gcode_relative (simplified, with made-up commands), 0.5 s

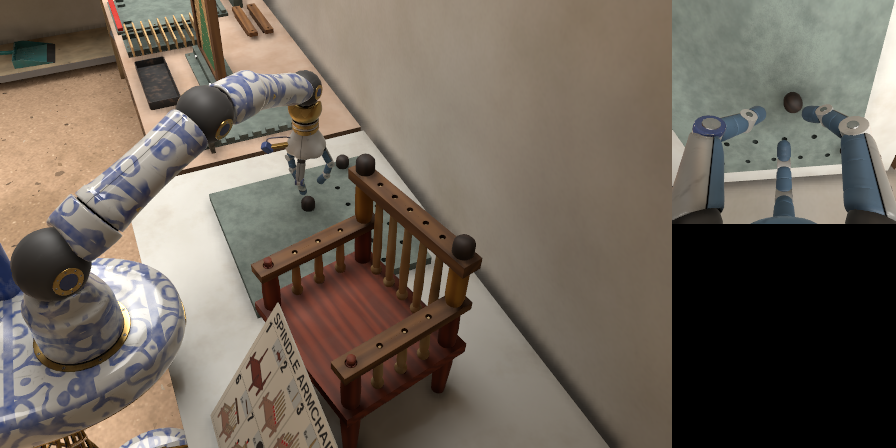R 582 336 123, -2 1 -100, 58 82 0, 48, tips 0 -32 147, 28 16 147, -28 16 146. Base. Camera 228 -773 1064, 26 68 -68, 93 -37 -1

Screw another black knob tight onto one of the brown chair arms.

G91 G1 X4.6 Y15.1 Z-32.8 A-0.4 B-0.1 C4.3 S47.4
